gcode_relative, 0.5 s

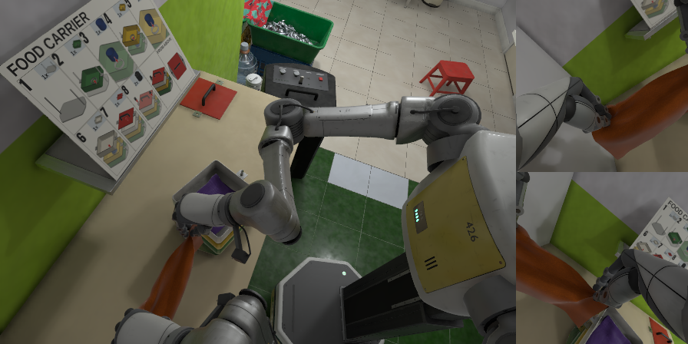R 649 24 1157, 18 -2 -98, 97 -18 18, 0, tips 16 39 135, 25 54 135, 7 54 136, -11 52 131. L 688 231 1158, 19 -2 -98, -96 18 -19, 0, tips 17 -44 135, 25 -52 135, 7 -54 136, -11 -51 131. Base. Camera 559 278 1817, -7 -55 -83, -99 -8 14

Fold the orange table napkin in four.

T1 G91 G1 X-43.9 Y-87.7 Z22.2 A-2.1 B-11.5 C7.0 S0.0
T2 G91 G1 X-69.7 Y-83.2 Z22.9 A-2.4 B-11.3 C7.5 S0.0
T2 M100 (thumb) 0.0 0.0 -1.0
